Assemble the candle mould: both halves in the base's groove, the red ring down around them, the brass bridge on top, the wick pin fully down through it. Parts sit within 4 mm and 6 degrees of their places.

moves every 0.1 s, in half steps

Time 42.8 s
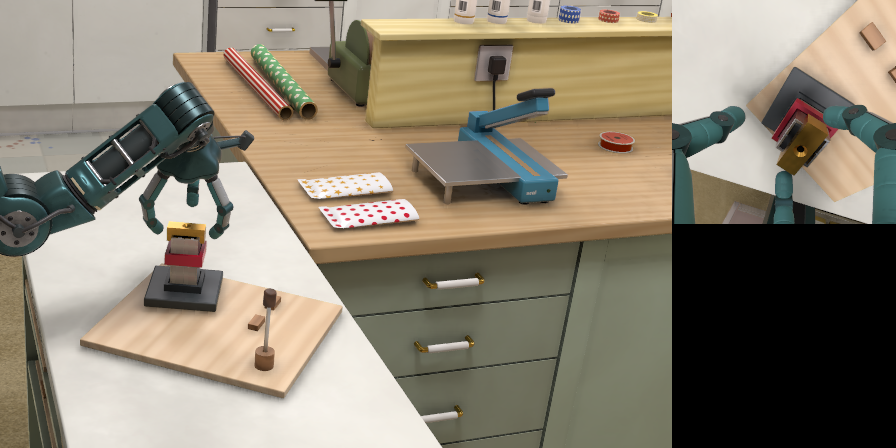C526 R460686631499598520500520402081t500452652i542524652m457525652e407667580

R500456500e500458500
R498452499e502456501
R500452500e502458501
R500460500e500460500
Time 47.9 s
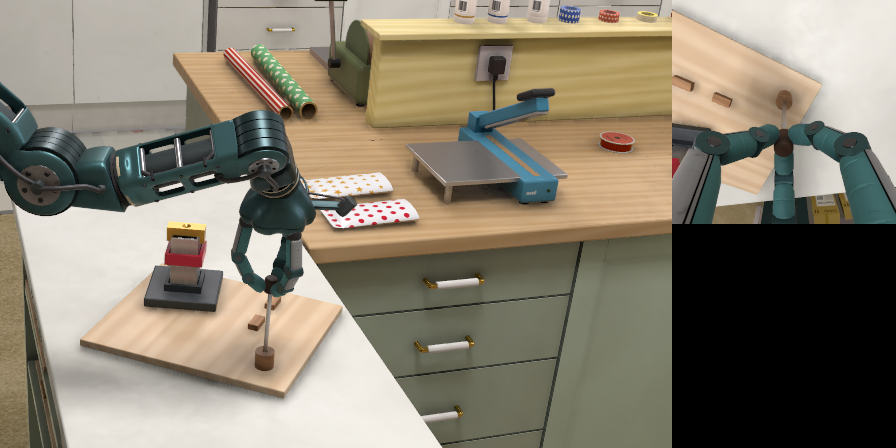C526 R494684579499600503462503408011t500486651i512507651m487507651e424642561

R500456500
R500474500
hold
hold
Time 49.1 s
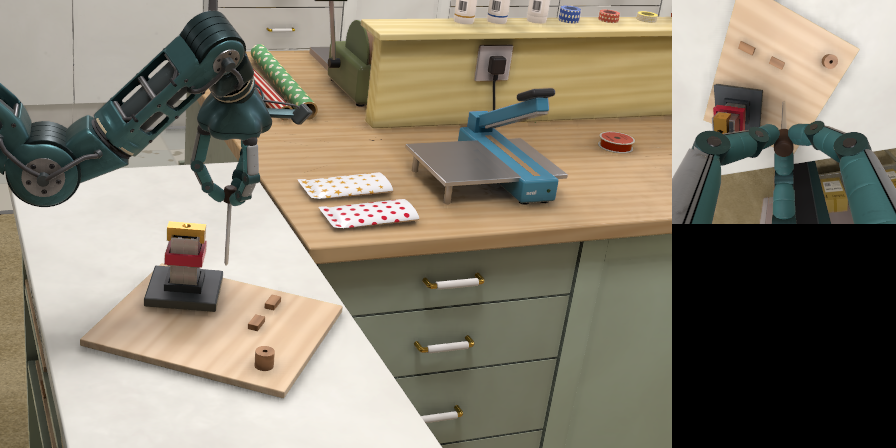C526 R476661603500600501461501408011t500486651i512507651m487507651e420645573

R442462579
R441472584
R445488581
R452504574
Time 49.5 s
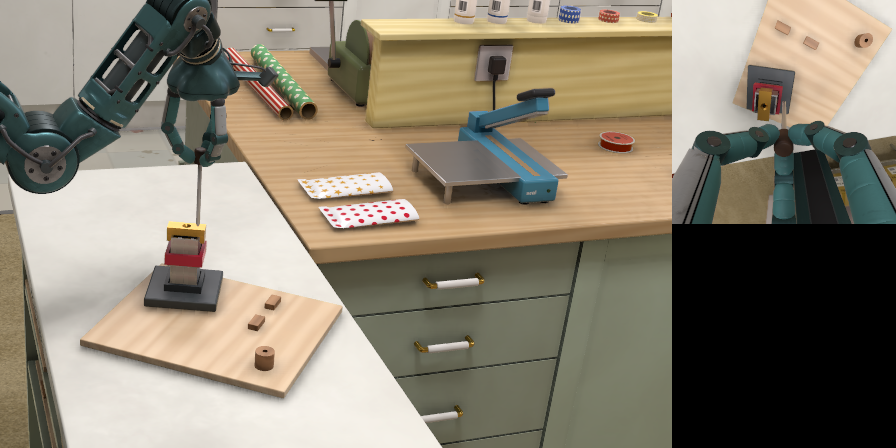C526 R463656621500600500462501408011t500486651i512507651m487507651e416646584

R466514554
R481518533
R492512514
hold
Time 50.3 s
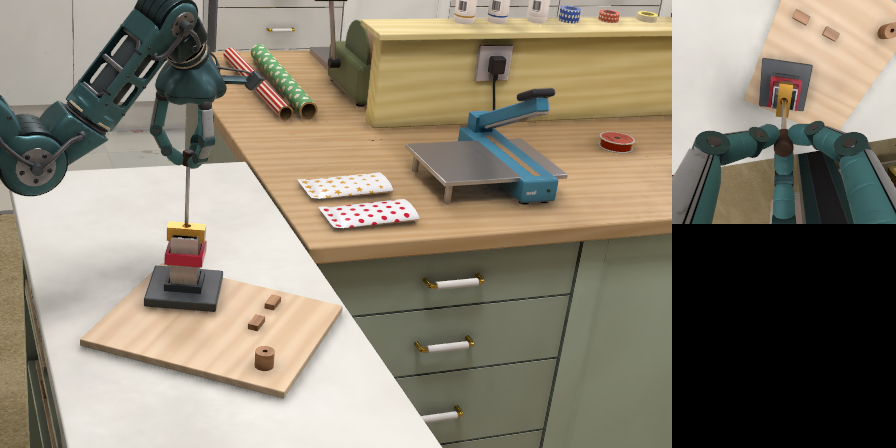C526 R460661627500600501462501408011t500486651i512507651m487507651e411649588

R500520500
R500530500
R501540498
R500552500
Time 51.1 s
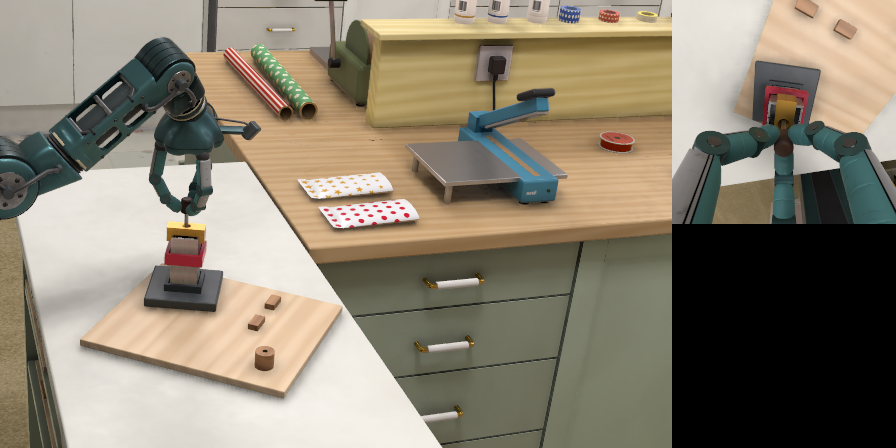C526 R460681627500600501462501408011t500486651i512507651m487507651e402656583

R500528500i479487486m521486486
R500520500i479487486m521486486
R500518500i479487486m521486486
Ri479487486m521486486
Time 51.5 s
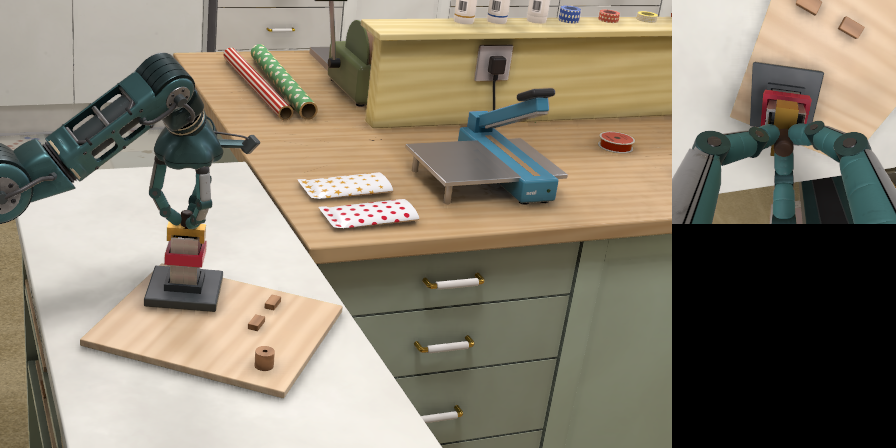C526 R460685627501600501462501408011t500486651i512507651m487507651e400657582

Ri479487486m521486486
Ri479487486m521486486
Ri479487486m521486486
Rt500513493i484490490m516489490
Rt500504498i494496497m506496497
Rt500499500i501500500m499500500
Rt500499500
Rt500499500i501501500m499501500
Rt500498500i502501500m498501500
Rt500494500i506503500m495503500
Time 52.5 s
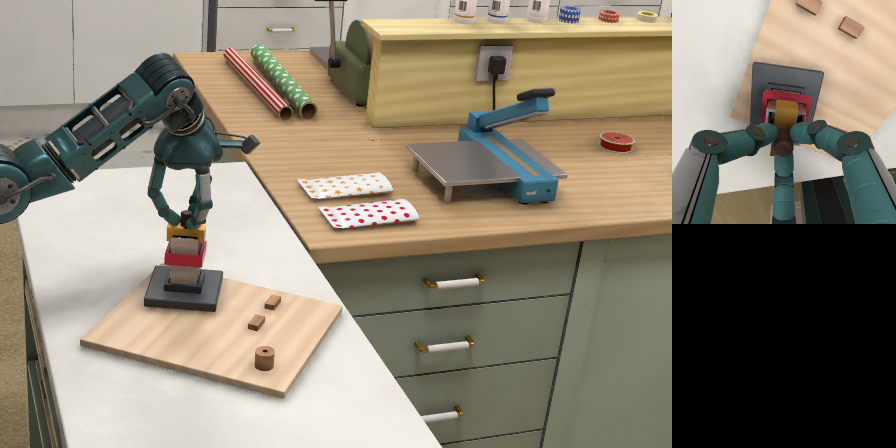C526 R460685627501600501462501408017t500483652i514508652m485509652e400657582

Rt500487500i511506500m489506500
R500498500t500488501i511507501m489506501
R500484500t500492501
R500464500
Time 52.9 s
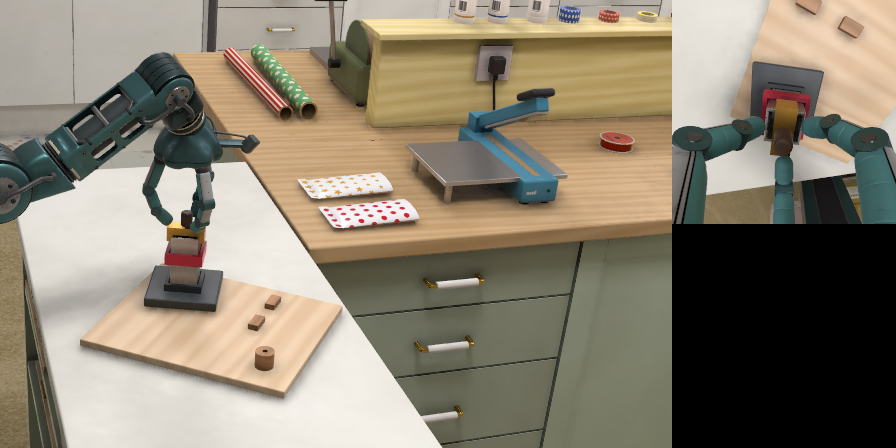C526 R460684627501600501462501408042t500470652i525515652m474515652e401657582

R500448500t500498500i502501500
R500440500
R500436500
R500436500
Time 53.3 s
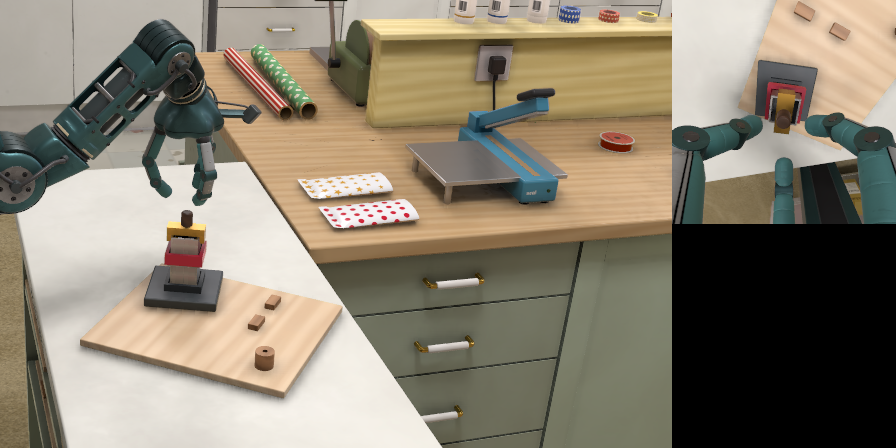C526 R460673627501600501461502408045t500469652i527515653m473515653e405653585

R500448500
R500462500
R500480500
hold
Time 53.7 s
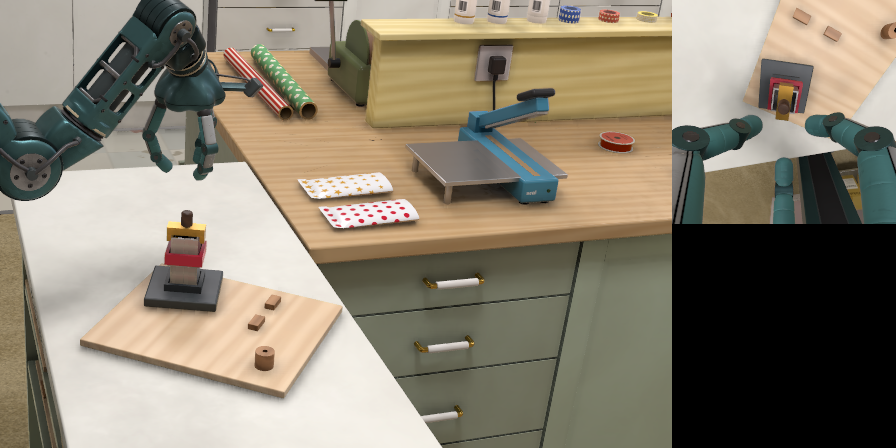C526 R460663627501600501461501408046t500469652i527516653m473515653e409650587

hold
hold
hold
hold
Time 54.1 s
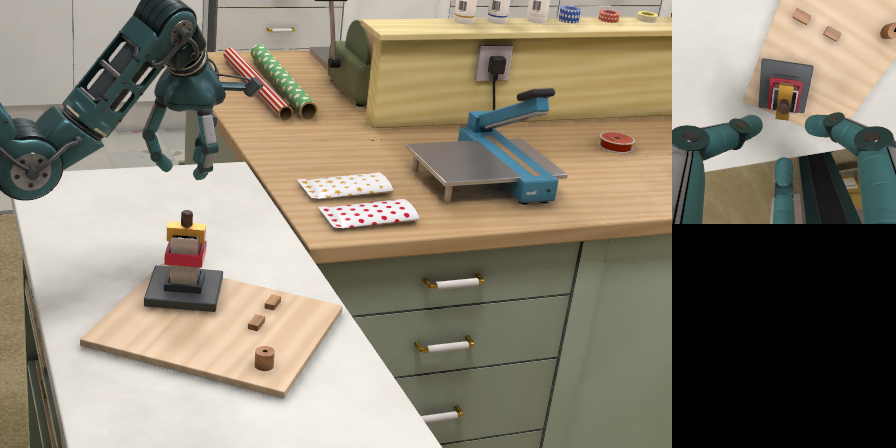C526 R460663627501600501462501408046t500469652i527516653m473515653e409650587

hold
hold
hold
hold
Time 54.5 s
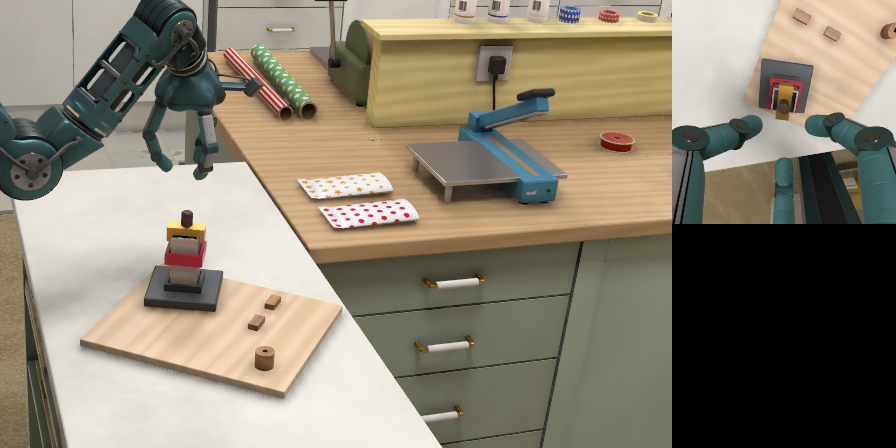C526 R460663627501600501462501408046t500469652i527516653m473515653e409650587

done
